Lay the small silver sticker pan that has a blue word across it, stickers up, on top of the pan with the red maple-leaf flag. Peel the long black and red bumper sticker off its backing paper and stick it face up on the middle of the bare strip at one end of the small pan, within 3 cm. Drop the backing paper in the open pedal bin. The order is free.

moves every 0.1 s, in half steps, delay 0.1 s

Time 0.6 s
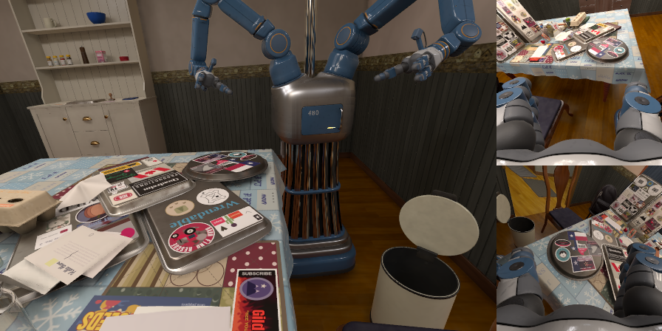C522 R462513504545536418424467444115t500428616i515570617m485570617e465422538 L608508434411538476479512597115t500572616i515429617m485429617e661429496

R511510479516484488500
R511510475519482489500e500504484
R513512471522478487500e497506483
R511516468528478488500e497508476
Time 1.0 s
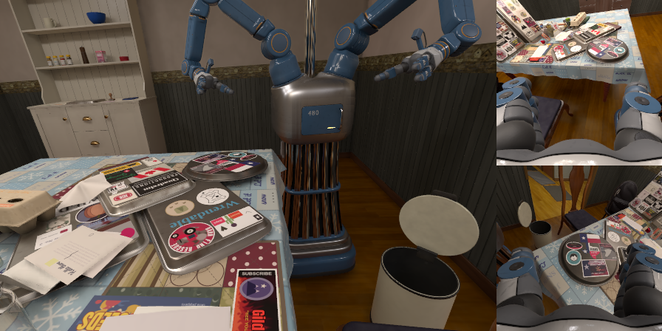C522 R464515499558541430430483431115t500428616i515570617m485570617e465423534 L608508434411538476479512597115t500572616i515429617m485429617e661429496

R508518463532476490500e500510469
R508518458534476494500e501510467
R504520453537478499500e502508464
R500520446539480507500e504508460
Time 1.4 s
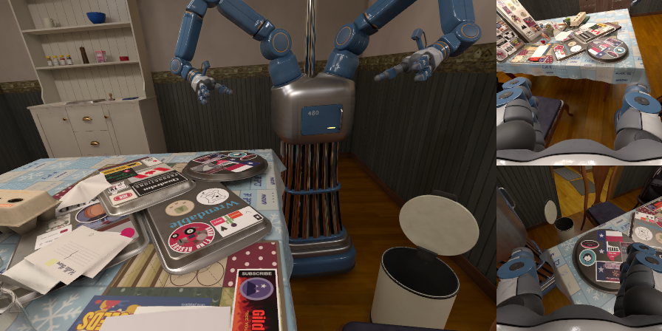C522 R466519490572551454443506418115t500428616i515570617m485570617e465425528 L608508434411538476479512597115t500572616i515429617m485429617e661429496

R498520438540484513500e508510458
R494516427539488519500e509510457
R490512417536492525500e512510453
R488508407532498530500e515508451
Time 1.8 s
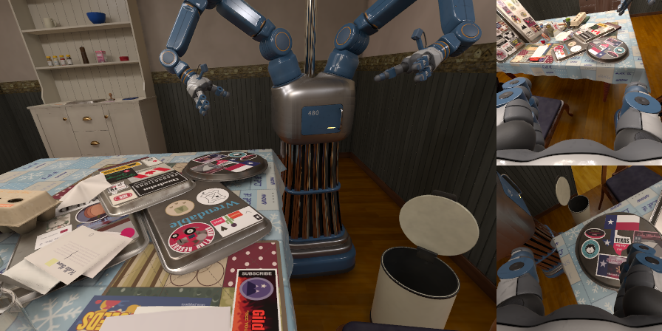C522 R465524475570569481451526417115t500428616i515570617m485570617e466427518 L608508434411538476479512597115t500572616i515429617m485429617e661429496

R488502395527504533500e518508452
R491494384520510537500e521508453
R494486373512516539500e523508453
R499482366503520540500e526510454
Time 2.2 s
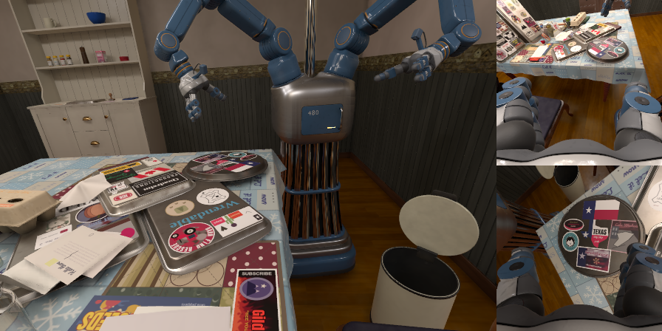C522 R462523450549587493441527424115t500428616i515570617m485570617e470429507 L608508434411538476479512597115t500572616i515429617m485429617e661429496

R504480362495526538500e526512454
R508480362488530535500e526514454
R513478362481532530500e524518455
R518476363473532525500e524522458
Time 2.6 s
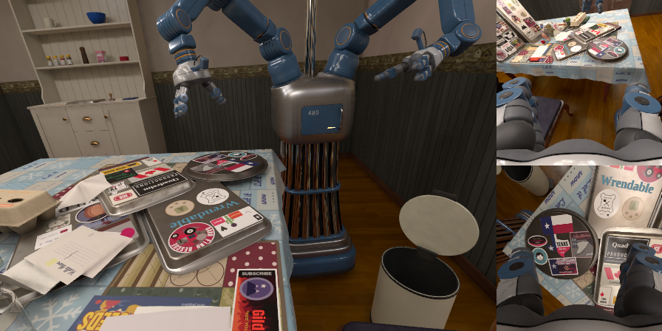C522 R463520423524596484424508435115t500428616i515570617m485570617e475433496 L608508434411538476479512597115t500572616i515429617m485429617e661429496

R526474368469532519500e526522461
R532468374465530512500e526522461
R538462381464528505500e525522464
R545458392462524499500e525520468
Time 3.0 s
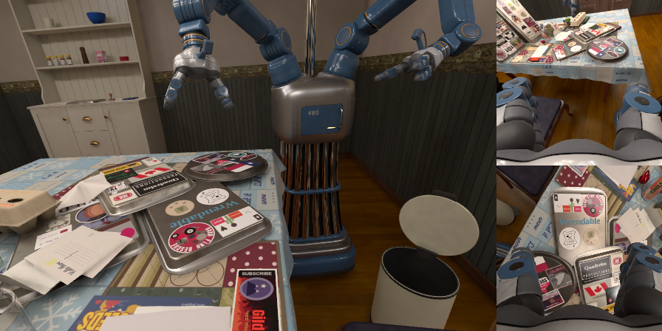C522 R468513393503592460412484456115t500428616i515571617m485570617e481438487 L608508434411538476479512597115t500572616i515429617m485429617e661429496

R546456402465520496500e525520471
R547458416467518492500e522518475
R547458427469516491500e522514478
R543462439473512490500e521514480
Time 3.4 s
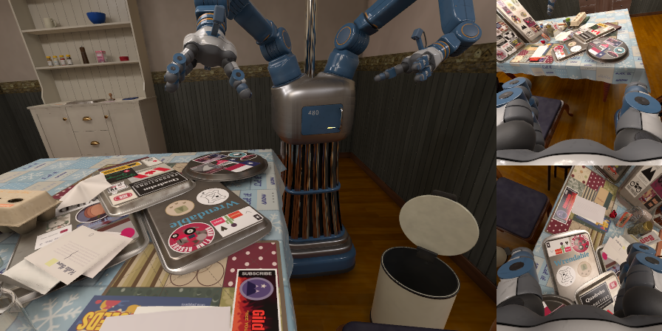C522 R480503369497576435405478478115t500428616i515571617m485570617e486443480 L608508434411538476479512597115t500572616i515429617m485429617e661429496

R538466451476508491500e517510485
R533470462480506491500e514508489
R527478472485504490500e511508491
R518482480489504493500e509504495
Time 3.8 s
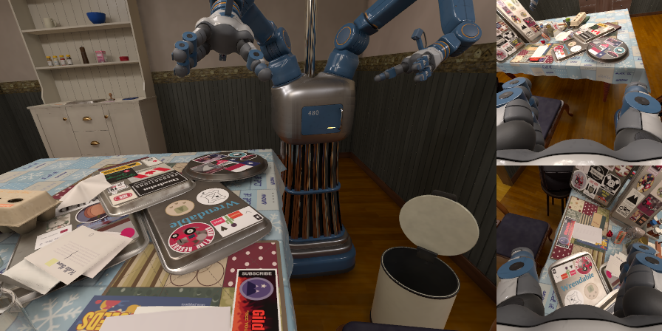C522 R488496358498565424402482488115t500428616i515570617m485570617e491445476 L608508434411538476479512597115t500572616i515429617m485429617e661429496

R512488488493502497500e505502497
hold
hold
hold
hold
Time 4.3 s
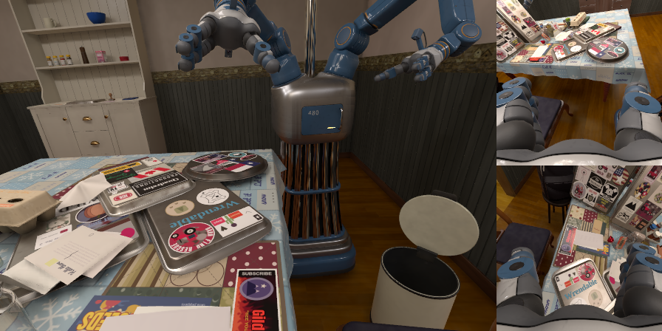C522 R490494356498562421402484490115t500428616i515570617m485570617e492446475 L608508434411538476479512597115t500572616i515429617m485429617e661429496

hold
R499498503
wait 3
R501500502
R501506502e500508500 L501506502e500506500
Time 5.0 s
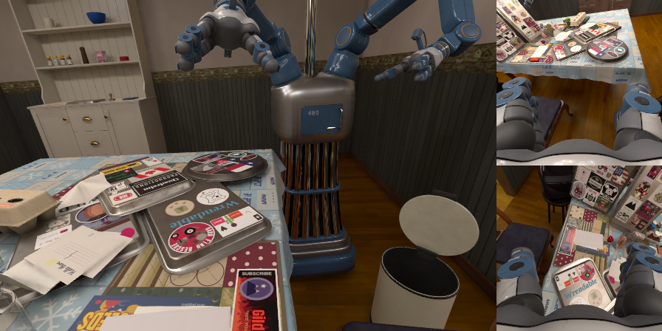C522 R490494356498562421402484490115t500428616i515570617m485570617e492446475 L608508434411538476479512597115t500572616i515429617m485429617e661429496

R500516500e500518500 L501516502e500518500
R498528501e500528500 L498526501e500528500
R500534500e500534500 L498534501e500536500
R501542502e500540500 L500542500e501542497
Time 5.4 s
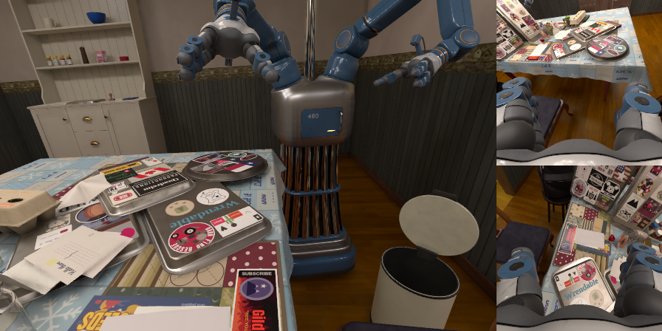C522 R490498356498562421402484490115t500428616i515570617m485570617e492450475 L608513434411538476479512597115t500572616i515429617m485429617e661432496

R501550502e500542500 L500550500e502548496
R500546500e500542500 L501546502e501544497
R500538500e500540500 L501538502e500538500
R498536501e500538500 L500536500e500538500
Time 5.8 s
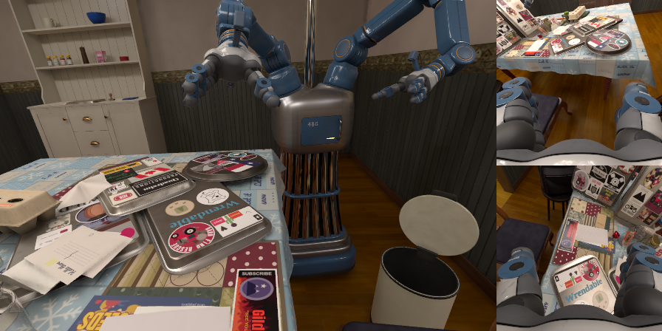C522 R490509356498562421402484490115t500428616i515570617m485570617e492459475 L608524434411538476479512597115t500572616i515429617m485429617e661442496

R499534503e500538500 L498536501e500538500
R501536502e500538500 L500538500e500538500
R500540500e500540500 L501540502e500540500
R500538500e500540500 L501538502e500538500
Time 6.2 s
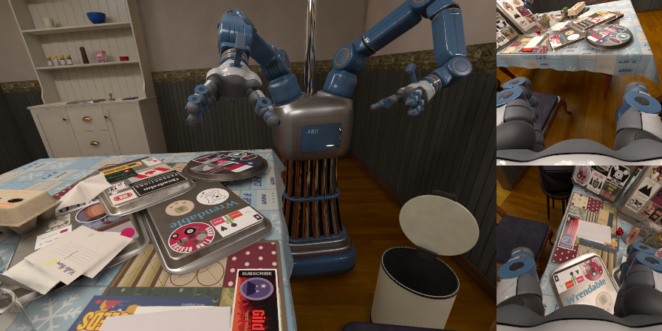C522 R490517356498562421402484490115t500428616i515570617m485570617e492468475 L608532433411538476479512597115t500572616i515429617m485429617e661451496

R500536500e500538500 L500536500e500536500
R501534502e500536500 L498534501e500536500
R501534502e500536500 L498534501e499536503
R500538500e500538500 L501536502e501538502
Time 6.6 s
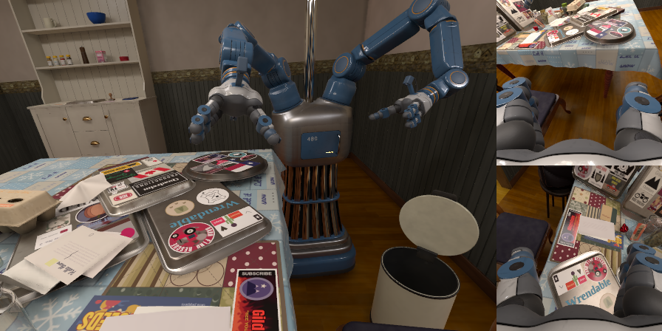C522 R490526356498562421402484490115t500428616i515570617m485570617e492476475 L608541434411538476479512597115t500572616i515429617m485429617e661459496

R500536500e500538500 L501536502e500538500
R498536501e500536500 L500538500e500538500
R499538503e500536500 L500538500e500540500
R501538502e500538500 L500538500e498538501
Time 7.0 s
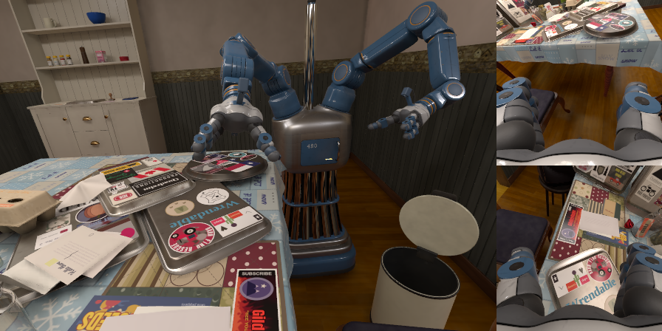C522 R490534356498562421402484490115t500428616i515571617m485570617e492485475 L608549434411538476479512597115t500572616i515429617m485429617e661468496

R500538500e500540500 L501538502e498538501
R500536500e500540500 L498536501e500538500
R500536500e498538501 L498536501e500538500
R500534500e500536500 L501536502e500536500
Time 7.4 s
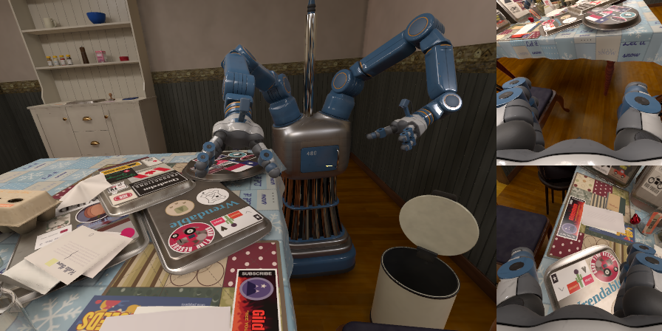C522 R490543356498562421402484490115t500428616i515570617m485570617e492493475 L607558434411538476479512597115t500572616i515429617m485429617e661476496

R500534500e500534500 L501534502e500536500
R501528502e499532503 L500528500e499532503
R499520503e499528503 L500520500e497526507
Re499516503
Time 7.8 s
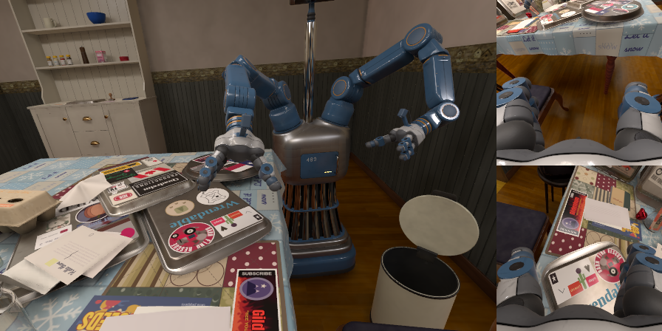C522 R490550356498562421402484490115t500428616i515570617m485570617e492501475 L608565434411538476479512597115t500572616i515429617m485429617e661484496

R500500500
R500498500
hold
hold
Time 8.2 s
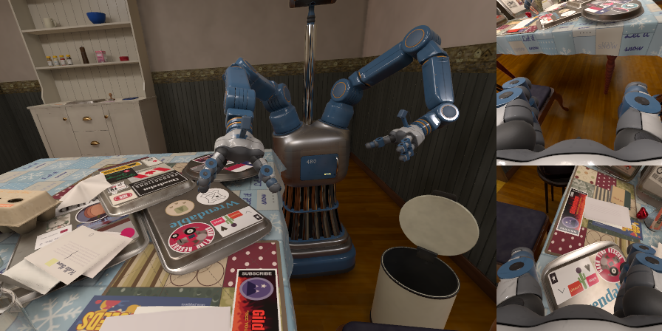C522 R490550356498562421402484490115t500428616i515570617m485570617e492503475 L608565434411538476479512597115t500572616i515429617m485429617e661486497

R500502500
R500512496
R498524489
R497536483
R496544481
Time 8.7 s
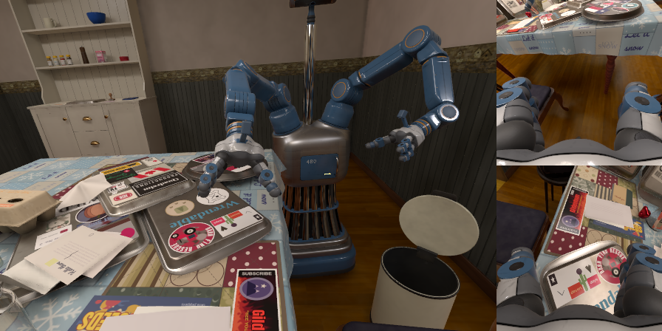C522 R490553355498562421402484489115t500428616i515570617m485570617e492506474 L608565434411538476479512597115t500572616i515429617m485429617e661486497

R497548483
R498548489
R500538496
R498526501
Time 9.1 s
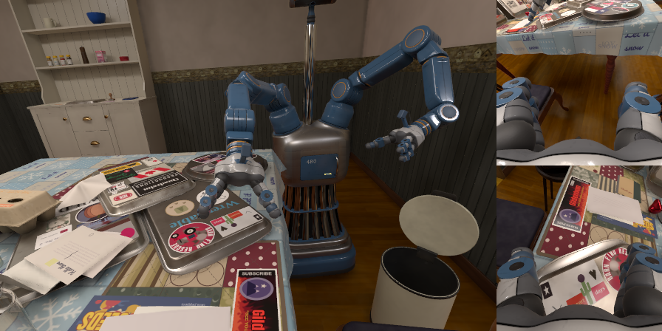C522 R490564351498562421402484489115t500428616i515570617m485570617e494515470 L608565434411538476479512597115t500572616i515429617m485429617e661486497

R498512501
hold
hold
R501500502
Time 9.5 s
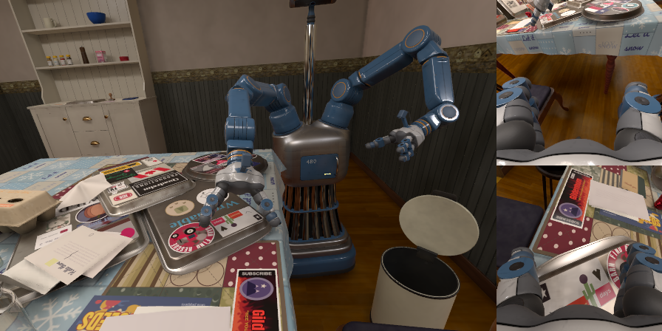C522 R489568351498562421402484490115t500428616i515570617m485570617e494517469 L608565434411538476479512597115t500572616i515429617m485429617e661486497

hold
R500502500
R500506500
R500510500
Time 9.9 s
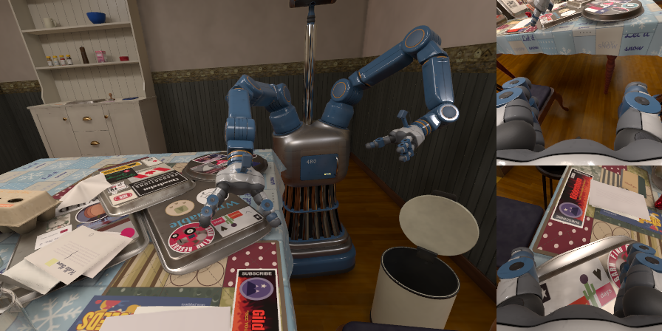C522 R490568351498562421402484490115t500428616i515570617m485570617e494517469 L608565434411538476479512597115t500572616i515429617m485429617e661486497

R498510501
R498510501
R501510502
R501510502
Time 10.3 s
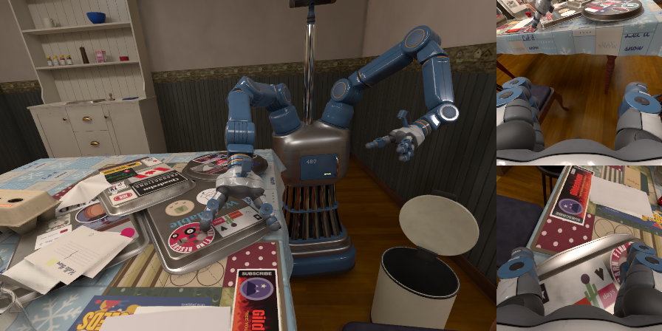C522 R489571351498562421402484490115t500428616i515570617m485570617e494519469 L608565434411538476479512597115t500572616i515429617m485429617e661486497

R500510500
R500508500
hold
hold
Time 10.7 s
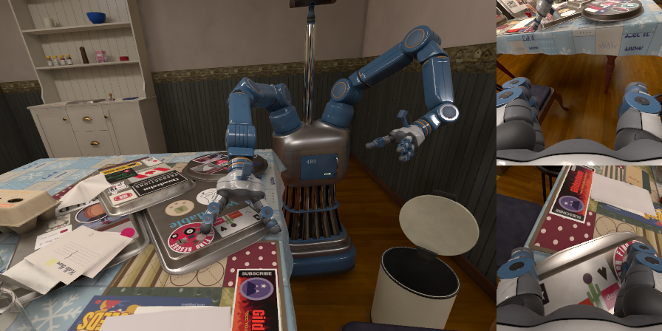C522 R489572351498562421402483490115t500428616i515570617m486571617e495520469 L608565434411538476479512597115t500572616i515429617m485429617e661486497

hold
R498504501499500498500m498499501
R501506502m498498501
R510506505500502500500m497498501
R522506510m496497501
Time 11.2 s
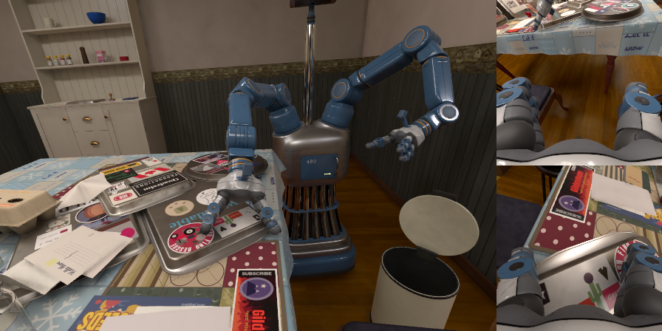C522 R490573351498561421402483490115t500428616i515570617m487572617e495520469 L608565434411538476479512597115t500572616i515429617m485429617e661486497

R535504516501504497500
R541504522501506497500m495496502
R544504527501506497500m495495502
R544506527501506497500m494495502
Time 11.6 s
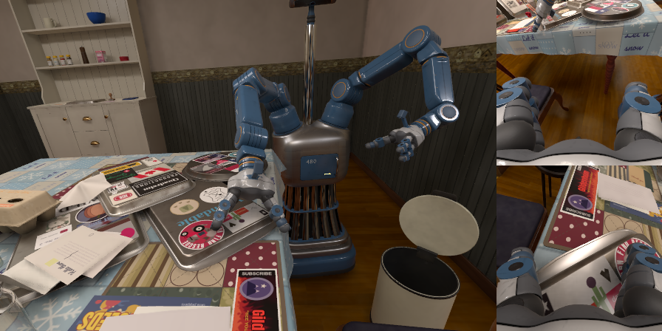C522 R496573354495561421402482493115t500428616i515571617m487573616e500510469 L608565434411538476479512597115t500572616i515429617m485429617e661486497

R543506528502506496500m494494502
R542506531502506496500
R538506533501508497500m493494503e602466499
R537506534501508497500m492494503e600476503 L500500500
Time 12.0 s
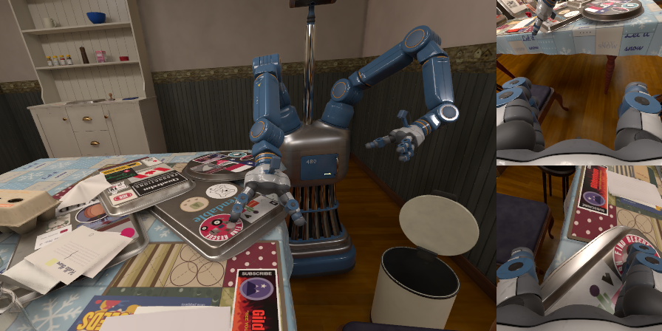C522 R505573360492561421402483496115t500428616i515571617m487572616e517499468 L608565434411538476479512597115t500572616i515429617m485429617e661486497

R537504534501508497500m492494503e587482509
R535504535m492493503e574486511
R533506536501506497500
R532506534501508497500
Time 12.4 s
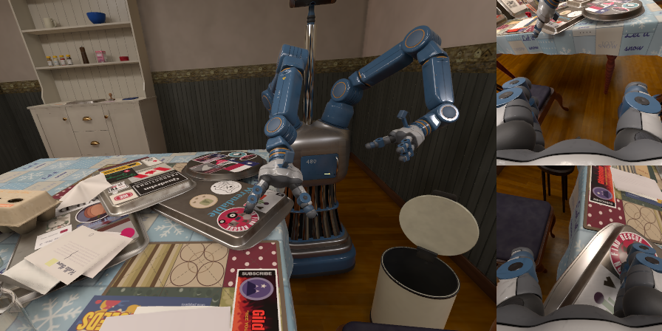C522 R513573367489561421402482500115t500428616i515570617m486571617e537494470 L608566434411538476479512597115t500572616i515429617m485429617e661486496

R526506528m492494502
R520506521501504497500
R512506512
R505506504
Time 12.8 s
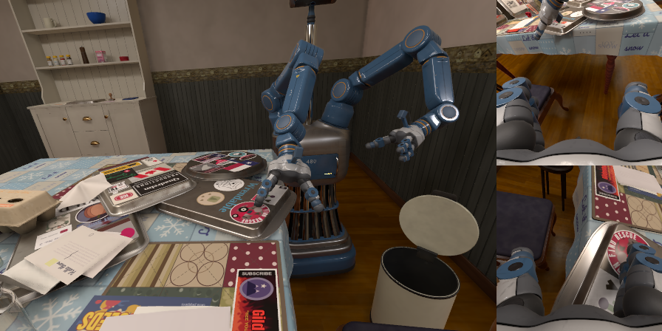C522 R518572373486561422402482504115t500428616i515570617m485570618e549493472 L608565434411538476479512597115t500572616i515429617m485429617e661486497

hold
Rm495496501
R501502502t500502500i500497500m498496500
R501480502t500509500i500492500m500492499
R502454503t500512500i500488500m501489500
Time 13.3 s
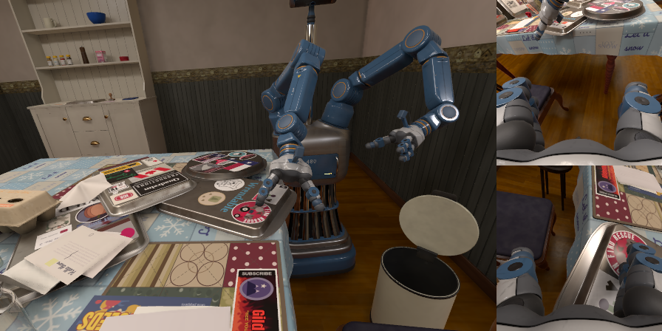C522 R518573373485561422402482505115t500428616i515570617m483569618e549492473 L608565434411538476479512597115t500572616i515429617m485429617e661486497

R503442510500500504500t500511499i500489499m502490499
R506450517500498516500t500511499i500490499m502490499
R510472524499494526500t500511500i500489500m501489500
R511492531498494532500t500512500i500488500m500488500
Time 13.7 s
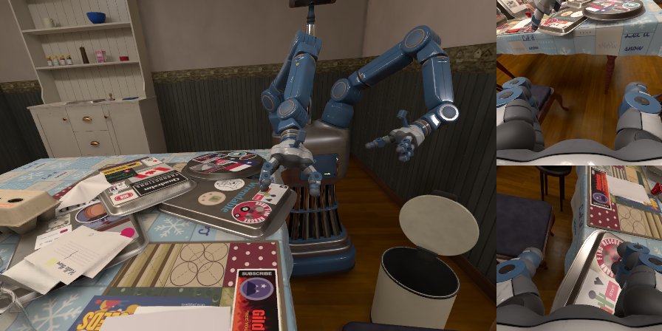C522 R519562375483560422403477504092t500442616i515556617m485556617e549485477 L608565434411538476479512597115t500572616i515429617m485429617e661486497

R511498533497494534500t500512500i500488500m500488500e615548524
R511498533497494537500t500502500i500499500m500499500e611558526
R511500533497494537500t500508499i500494499m500494499e599562529
R509500534498494536500t500504500i500496500m500496500e588568531
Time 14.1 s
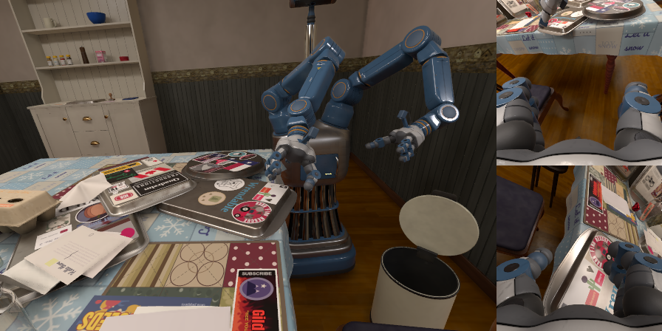C522 R521561382472553420412453499069t500453616i515545617m485545617e572493483 L608566434411538476479512597115t500572616i515429617m485429617e661486497

R509500534498494536500t500506500i500495500m500495500
R511500533498494536500t500512498i500489499m500489499
R509500534498494536500t500502500i500498500m500499500
R509500534497494537500t500498500
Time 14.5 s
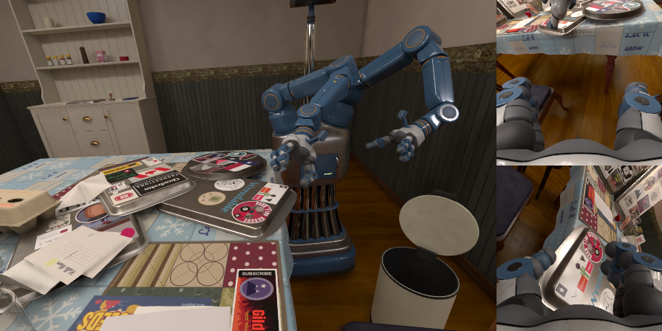C522 R524561390462543418429430496058t500460616i515540617m485540617e589508490 L608566434411538476479512597115t500572616i515429617m485429617e661486496

R509502534497494537500
R509502534498494536500m500502500
R509500534498494536500
R509500534498494536500
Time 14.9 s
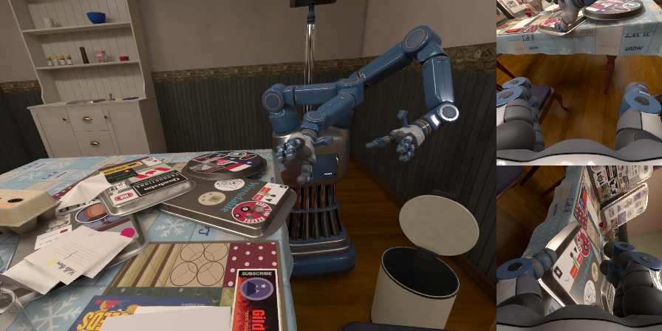C522 R526561398456530415451413494059t500459616i515540617m485540617e601528499 L608566434411538476479512597115t500572616i515429617m485429617e661486496

R511500533498494536500e519576547
R511502533497494534500e513564546
R509504534497494534500e509544539
R508512533497494534500e509518530
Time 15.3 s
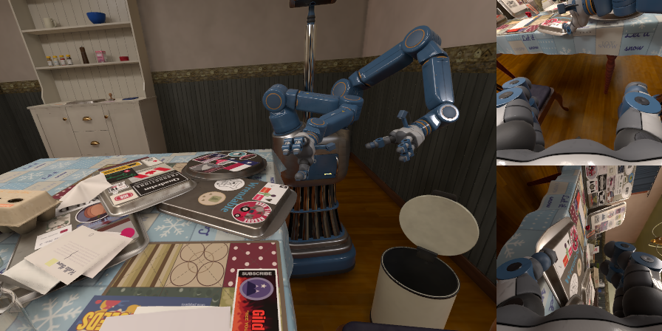C522 R528562405454517413477403493059t500458616i515540617m485541617e605545510 L608565434411538476479512597115t500572616i515429617m485429617e661486497

R506538522498496524500e504508514
R503562512499498514500e500504500
R500564507e495506491
R498550504e494508490
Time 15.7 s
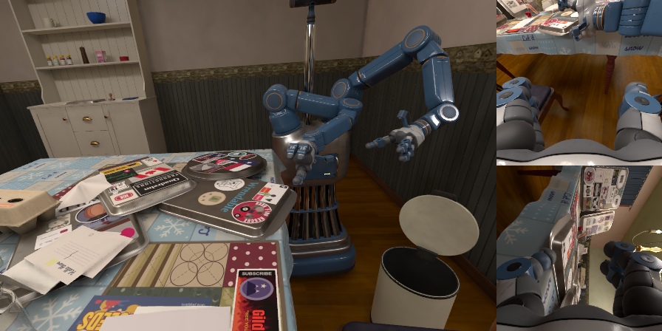C522 R530570410455507411496400494060t500458616i515540617m485541617e606548513 L608566434411538476479512597115t500572616i515429617m485429617e661486497

R500528500500502500500e496504493
hold
hold
hold
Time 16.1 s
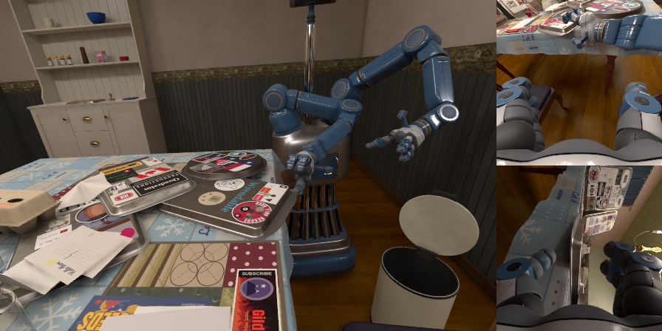C522 R530577411454507412497400494060t500458616i515540617m485541617e605550512 L608565434411538476479512597115t500572616i515429617m485429617e661486496

hold
hold
R502498499
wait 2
R500500500
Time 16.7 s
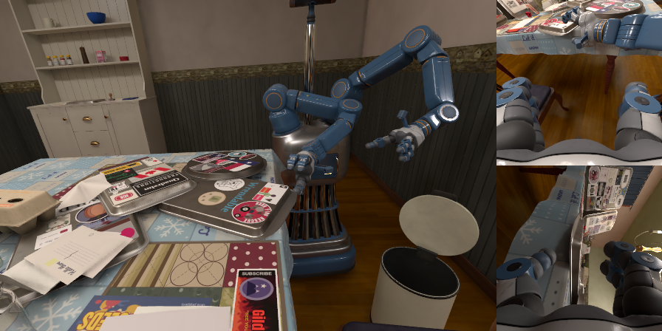C522 R530577410454507412497400494060t500458616i515540617m485541617e605549512 L608566434411538476479512597115t500572616i515429617m485429617e661486496

hold
R499500498t500503500i500497500m500497500
R492500491t500505500i500496500m500495500e496486481
R486502480500498500500t500502500i500499500m500498500e489474462
R477502469t500504500i500496500m500496500e482472450
R473502463t500502500i500498500m500498500e475472443
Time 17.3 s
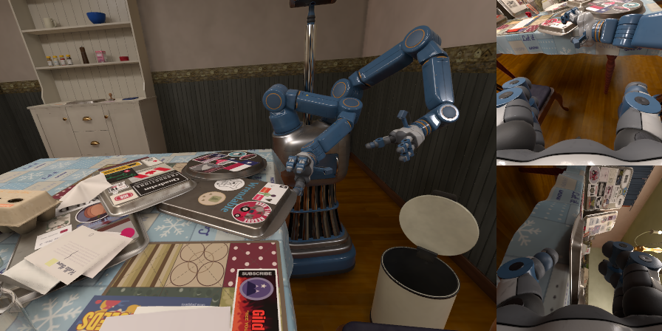C522 R528577408454507411497400494054t500461616i515538617m485538617e604547508 L608566434411538476479512597115t500572616i515429617m485429617e661486497

R471502459t500503500i500497500m500497500e468474440
R472502461t500508498i500494499m500494499e466474443
R477502469t500499500i500500501m500499500e472480456
R484502481i500501500e480484470
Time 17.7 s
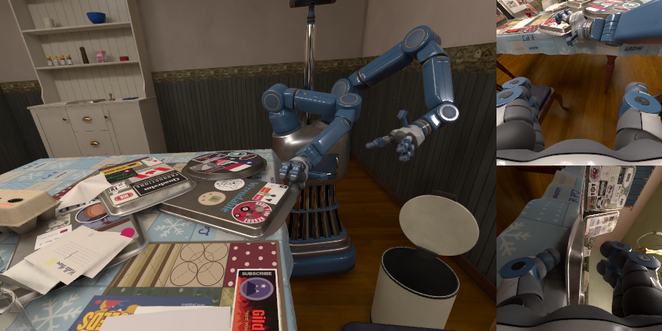C522 R522578399455507411497400494047t500465615i515535617m485535617e597541495 L608565434411538476479512597115t500572616i515429617m485429617e661486496

R494500490t500496501e492488486
Re498496497
Rm500501500
hold
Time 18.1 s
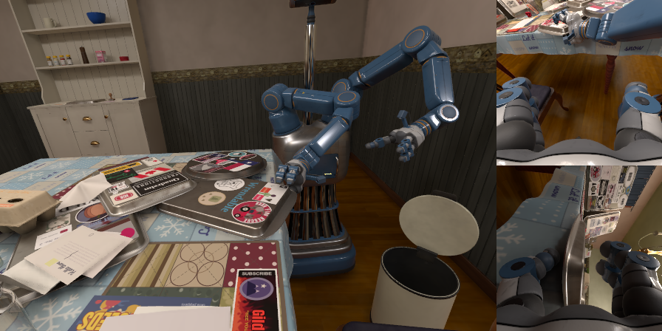C522 R520578396455507411497400494049t500463616i515535617m485535617e595539491 L608566434411538476479512597115t500572616i515429617m485429617e661486497

hold
hold
Rt500505500i500495500m500495500
hold
Rt500505500
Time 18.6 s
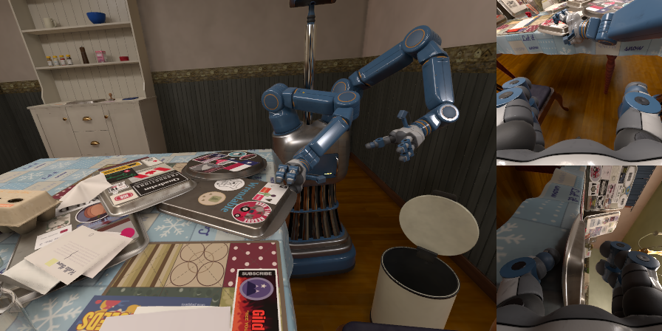C522 R520578396455507411497400494047t500465616i515534617m485534617e595539492 L608566434411538476479512597115t500572616i515429617m485429617e661486496

Rt500505500i500495500m500495500
Rt500505500i500495500m500496500
Rt500505500i500495500m500495500
Rt500505500i500495500m500495500
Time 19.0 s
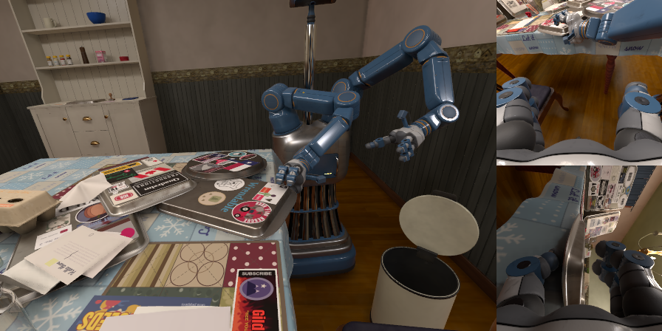C522 R520578396455507411497400494036t500470616i515529617m485529617e595539492 L608566434411538476479512597115t500572616i515429617m485429617e661486496

Rt500505500i500495500m500495500
Rt500505500i500495500m500495500
Rt500505500i500495500m500495500
Rt500505500i500495500m500495500
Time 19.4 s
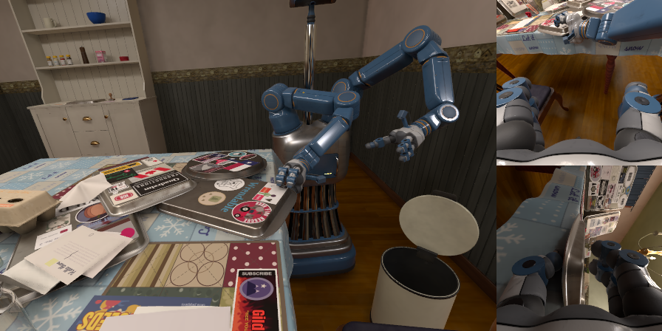C522 R520578396455507411497400494025t500476616i515524617m485524617e595539492 L608566434411538476479512597115t500572616i515429617m485429617e661486496

Rt500505500i500495500m500495500
Rt500505500i500495500m500495500
Rt500505500i500495500m500495500
Rt500505500i500494500m500495500
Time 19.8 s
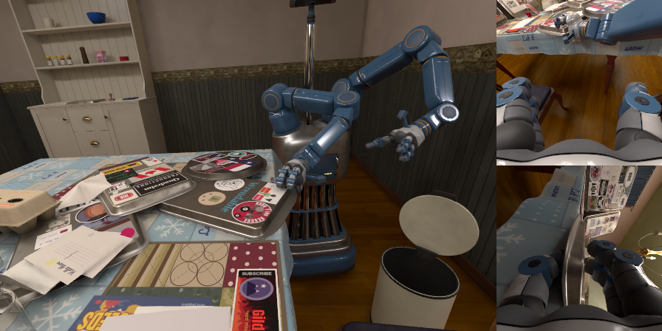C522 R520578396455507411497400494015t500481616i515519618m485519618e595539492 L608566434411538476479512597115t500572616i515429617m485429617e661486496

Rt500500499i500494501m500494500
Rt500499499i500493502m500494502
Ri500492501m500500499
hold
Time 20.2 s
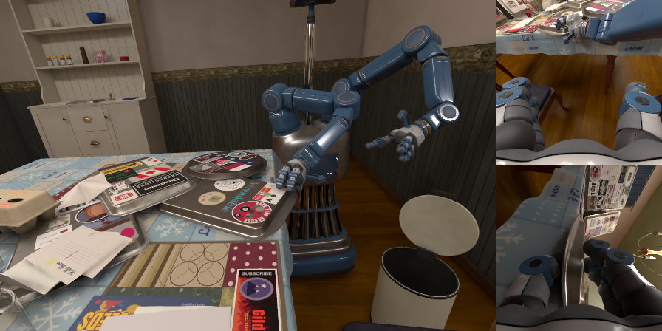C522 R520578396455507411497400494010t500481616i515513620m485515620e595539492 L608566434411538476479512597115t500572616i515429617m485429617e661486496

Ri500494498m500499498
Rt500506497i500494496m500490497
Rt500511494i499491494m500486495
Rt500512493i499492494m500486493
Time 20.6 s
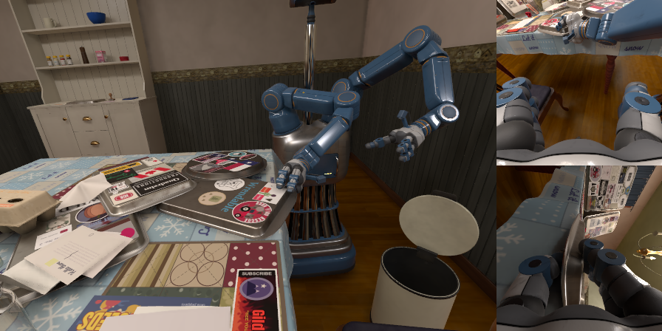C522 R520578396455507411497400494006t500483615i516507619m485514619e595539492 L608566434411538476479512597115t500572616i515429617m485429617e661486496

Rt500512493i498494496m500485492
Rt500513492i497495497m500484491
Rt500514491i497495497m500482490
Rm500482489
